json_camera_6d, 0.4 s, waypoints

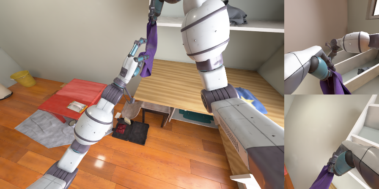R 55 -414 515, -24 24 94, -25 -95 18, 0, tips 20 46 154, 31 61 154, 7 61 153. L 14 -190 483, 61 -61 51, -8 59 80, 19, tips 12 -57 150, 30 -62 155, 6 -131 154. Base. Head 0 46. Camera 1352, 0 -69 -72
{"right": {"position": [0.055, -0.414, 0.515], "rotation": [-0.940, 0.188, -0.285, -0.246, -0.952, 0.184], "gripper": 0.000, "thumb": [0.020, 0.046, 0.154], "index": [0.031, 0.061, 0.154], "middle": [0.007, 0.061, 0.153]}, "left": {"position": [0.014, -0.190, 0.483], "rotation": [0.789, 0.530, -0.311, -0.078, 0.588, 0.805], "gripper": 0.019, "thumb": [0.012, -0.057, 0.150], "index": [0.030, -0.062, 0.155], "middle": [0.006, -0.131, 0.154]}, "base": [0.000, 0.000, 0.000], "head": [0.000, 0.804]}

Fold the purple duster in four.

{"right": {"position": [0.055, -0.415, 0.470], "rotation": [-0.944, 0.196, -0.266, -0.240, -0.960, 0.146], "gripper": 0.000, "thumb": [0.025, 0.078, 0.140], "index": [0.028, 0.041, 0.146], "middle": [0.007, 0.055, 0.150]}, "left": {"position": [0.024, -0.185, 0.480], "rotation": [0.785, 0.559, -0.267, -0.013, 0.445, 0.895], "gripper": 0.004, "thumb": [0.025, -0.078, 0.140], "index": [0.028, -0.041, 0.145], "middle": [0.006, -0.131, 0.154]}, "base": [0.000, 0.000, 0.000], "head": [0.001, 0.804]}
